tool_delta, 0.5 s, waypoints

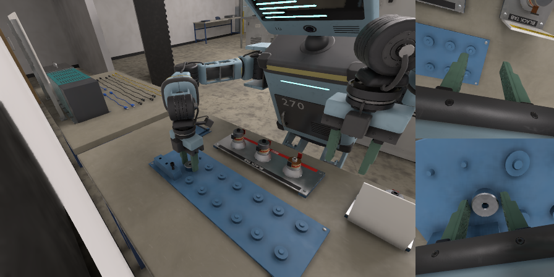R -93 443 537, 0 100 1, 68 1 -73, 45. L 252 272 314, 1 100 1, 68 0 -74, 48. Base. Camera 1347, -4 54 84, 100 7 0

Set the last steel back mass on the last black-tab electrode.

R500501501500500500484 L500500500 B500500500
